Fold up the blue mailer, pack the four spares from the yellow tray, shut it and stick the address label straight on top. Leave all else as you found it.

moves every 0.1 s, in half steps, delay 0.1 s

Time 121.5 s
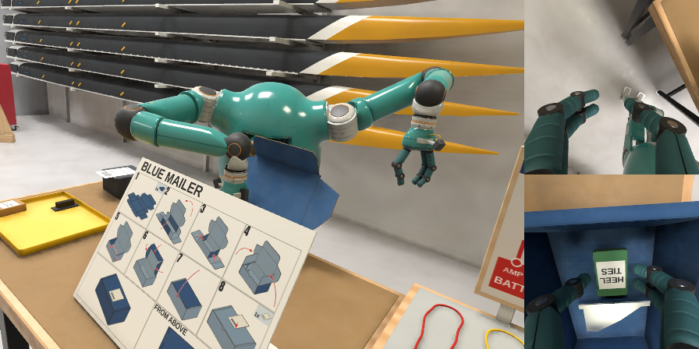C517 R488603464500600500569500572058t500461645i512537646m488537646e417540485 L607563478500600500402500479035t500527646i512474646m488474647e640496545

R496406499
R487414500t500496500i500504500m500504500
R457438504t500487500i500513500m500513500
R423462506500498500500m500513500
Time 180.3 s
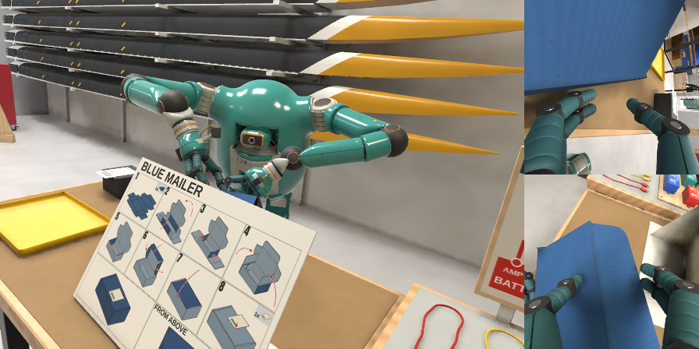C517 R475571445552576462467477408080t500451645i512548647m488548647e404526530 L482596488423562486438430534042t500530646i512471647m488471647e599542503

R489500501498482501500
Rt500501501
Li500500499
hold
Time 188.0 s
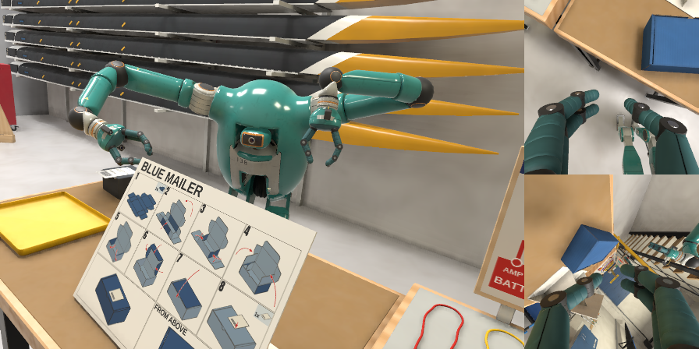C517 R416570500589530465545427551025t500478645i512520646m488520646e368519587 L546558492493594467402500520035t500526645i512475647m488475647e623506529

R454516541574536435500
R464512531557528448500
R483508516528514475500
hold
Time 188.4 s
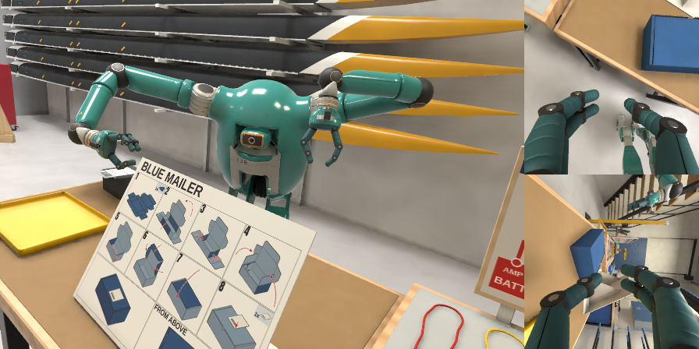C517 R406572509587509451508400497025t500478645i512520646m488520646e367521594 L546558492493594467402500521035t500526645i512475647m488475647e623506529

hold
hold
hold
hold
R502498501
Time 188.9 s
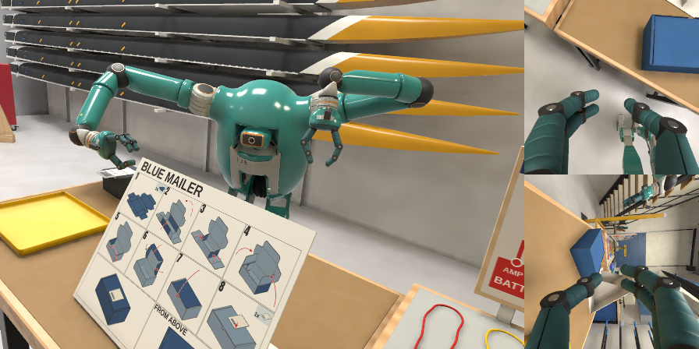C517 R406573509586509450507400495025t500478645i512520646m488520646e367521594 L546558492493594467402500520035t500526645i512475647m488475647e623506529

hold
hold
hold
B501498498
B502493491
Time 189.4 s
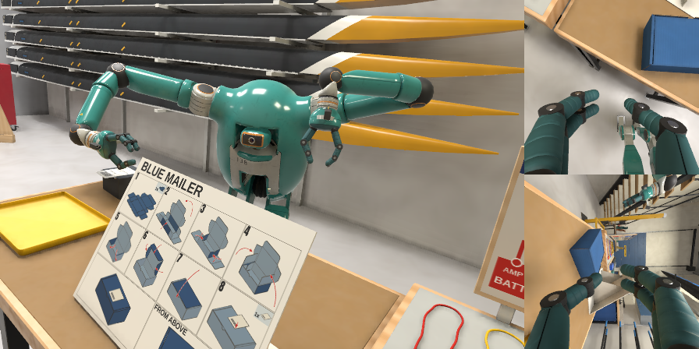C517 R407572509586509450508400496025t500478645i512520646m488520646e367521595 L546558492493594467402500521035t500526645i512475647m488475647e623506529

B503485481
B504477472
B505472465
B505469461
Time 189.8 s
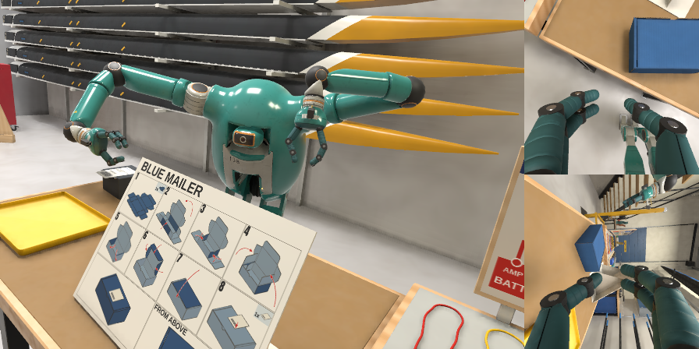C517 R393572516583509445507400495025t500478645i512520646m488520646e361521602 L531558490491594467404500527035t500526645i512475647m488475647e613506523

B506468460
B506470462
B505473466
B504479473
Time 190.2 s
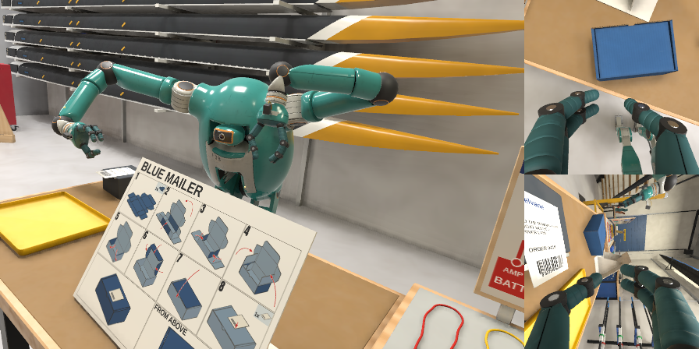C517 R369572530576509436507400494025t500478645i512520646m488520646e347521620 L503558488487594469407500538035t500526645i512475647m488475647e588506512

B503486482
B501493491
hold
hold
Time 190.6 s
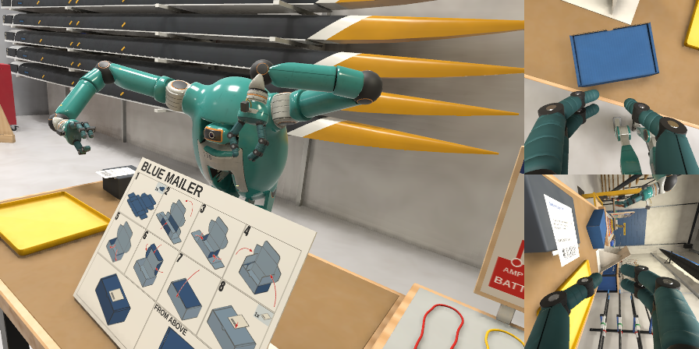C517 R360572537573509432506400494025t500478645i512520646m488520646e342521630 L492558489486594469409500542035t500526645i512475647m488475647e575506508

hold
hold
hold
hold
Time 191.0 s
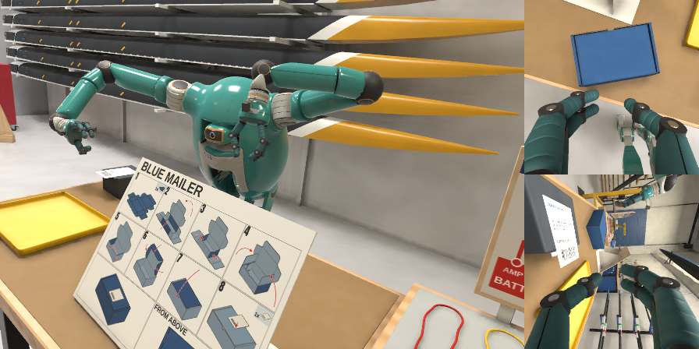C517 R361572537573509432506400494025t500478645i512520646m488520646e342521630 L493558489486594469409500542035t500526645i512475647m488475647e576506508

hold
R506530487
R511562472500502500500
R515576465
R514574467500502500500
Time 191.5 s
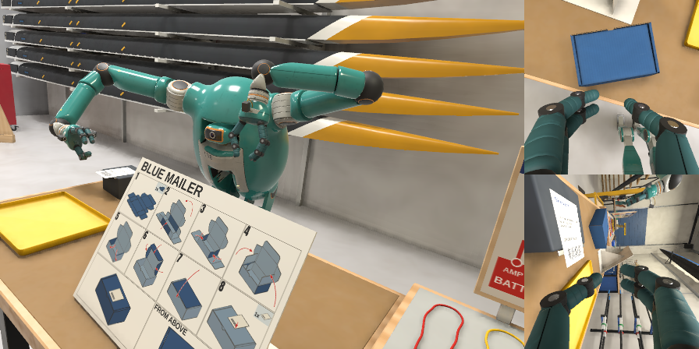C517 R362581533573509432506400494025t500478645i512520646m488520646e340527622 L493558489486594469409500542035t500526645i512475647m488475647e576506508

R515570471500504500500
R520562475
R531540488
R539516501
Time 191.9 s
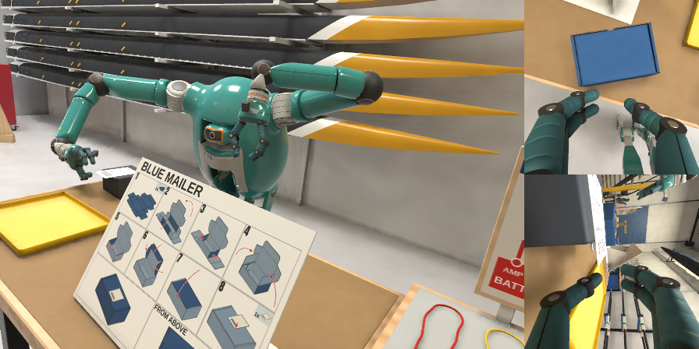C517 R365594528572508431506400494025t500478645i512520646m488520646e339534615 L493558489486594469409500542035t500526645i512475647m488475647e576506508

R543504509
R543502509e500490506
R527502506e500494500
hold
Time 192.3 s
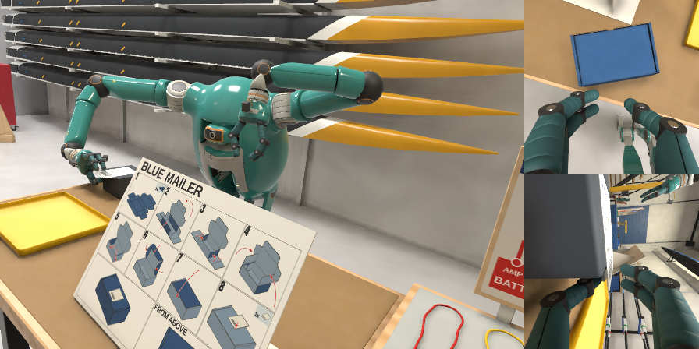C517 R375596529571508430506400494025t500478645i512520646m488520646e339534616 L493558489486594469409500542035t500526645i512475647m488475647e576506508

hold
R500498500t500503500i500496500m500497500
Rt500504500i500495500m500496500
Rt500504500m500496500
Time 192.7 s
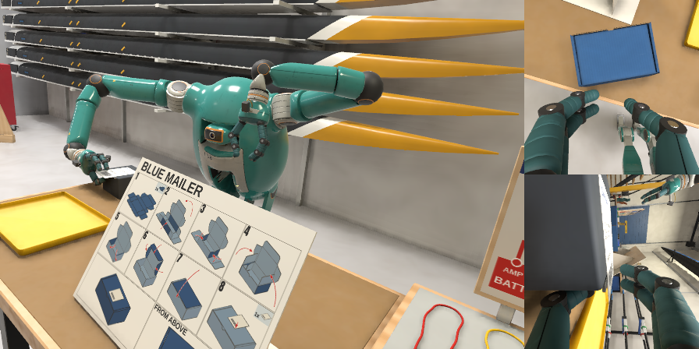C517 R375596529571509430506400494020t500480645i512518647m488518646e339534616 L493558489486594469409500542035t500526645i512475647m488475647e576506508

Rt500504500i500495500m500496500
Rt500504500i500495500m500496500
Rt500504500i500495500m500496500
Rt500504500i500495500m500496500
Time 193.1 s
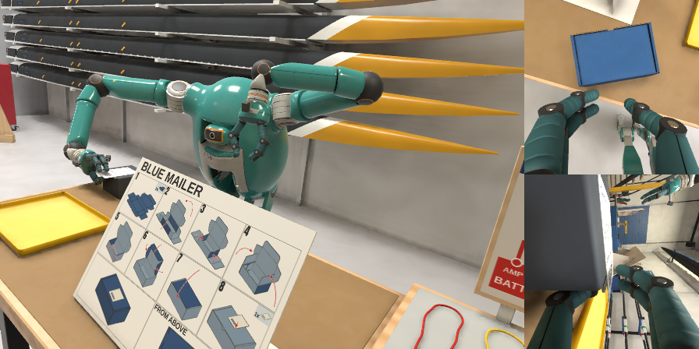C517 R375596529571509430506400494012t500484645i512513647m488514646e339534616 L493558489486594469409500542035t500526645i512475647m488475647e576506508

Rt500504500i500495500m500496500
Rt500504500i500495500m500496500
Rt500504500i500495500m500496500
Rt500504500i500496500m500496500
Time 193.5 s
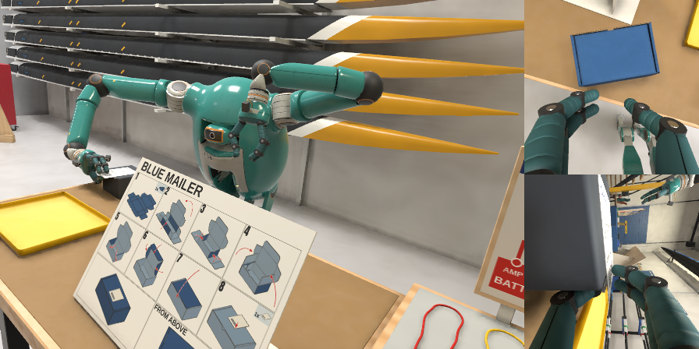C517 R375596529571509430506400494001t500490645i512507647m488510646e339534616 L493558489486594469409500542035t500526645i512475647m488475647e576506508

Rt500504500m500495500
Rt500502500i500499499m500498500
Rt500502499i500496498m500498499
Rt500506497i500493497m500496498
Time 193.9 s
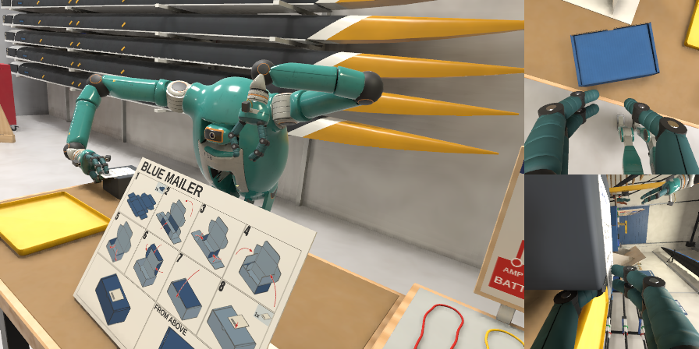C517 R375596529571508430506400494000t500491646i512507647m488507647e339534616 L493558489486594469409500542035t500526645i512475647m488475647e576506508

hold
hold
Rm500496498
hold
hold
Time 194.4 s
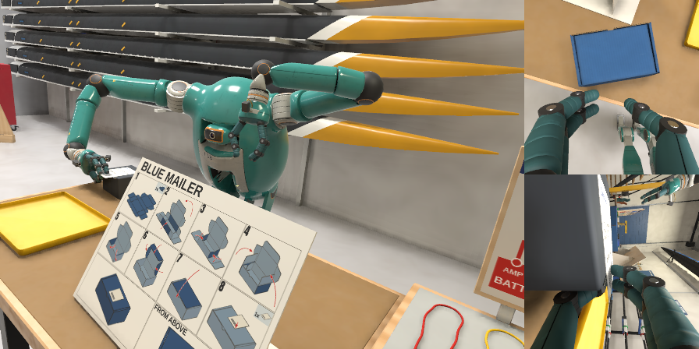C517 R376596529571508430506400494000t500492645i512506647m488507646e339534616 L493558489486594469409500542035t500526645i512475647m488475647e576506508

hold
hold
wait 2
R500498500
R500486500
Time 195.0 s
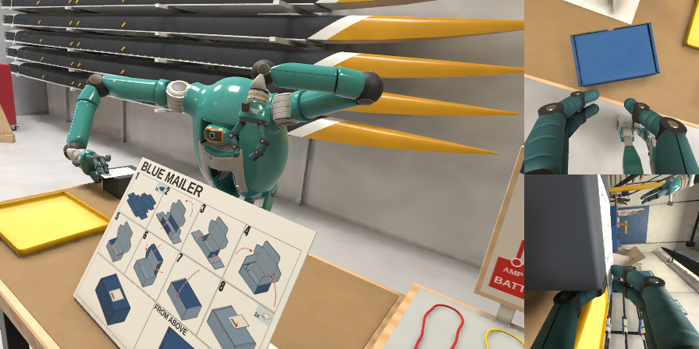C517 R376596529571508431506400494000t500492645i512506647m488506646e339534616 L493558489486594469409500542035t500526645i512475647m488475647e576506508

R500472500
R499462502
R501458504
R502450507
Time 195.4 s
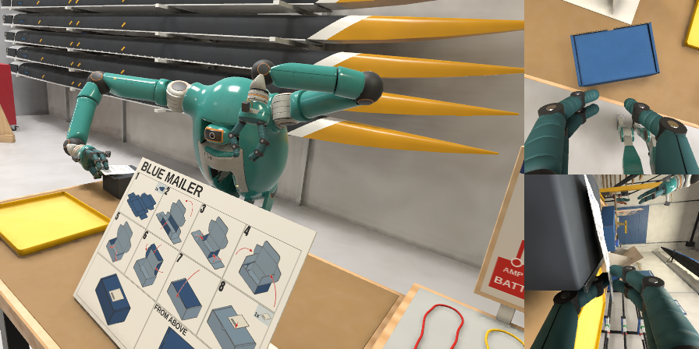C517 R376590529571509430506400494000t500492645i512505646m488507646e339529620 L493558489486594469409500542035t500526645i512475647m488475647e576506508

R503440509
R507434512
R507432512
R506432514
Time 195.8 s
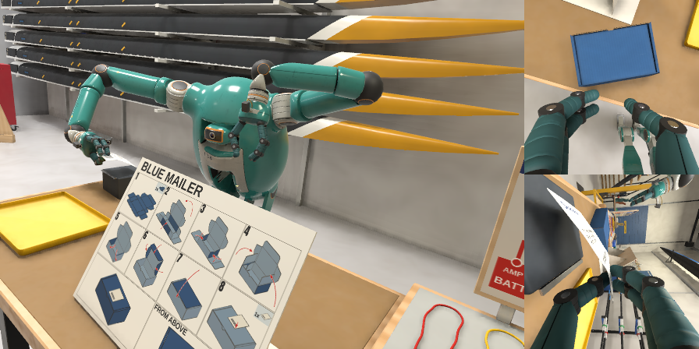C517 R376579531571509430506400494000t500492645i512505646m488507646e341524626 L493558489486594469409500542035t500526645i512475647m488475647e576506508

R504436514
R503462509
R501488502
hold
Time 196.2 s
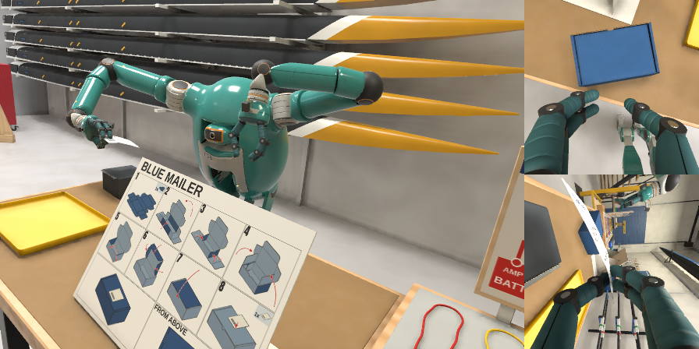C517 R378566533571509430506400494000t500492645i512505646m488507646e343518634 L493558489486594469409500542035t500526645i512475647m488475647e576506508

hold
R500500500 B500500501
B501501509
B503502525
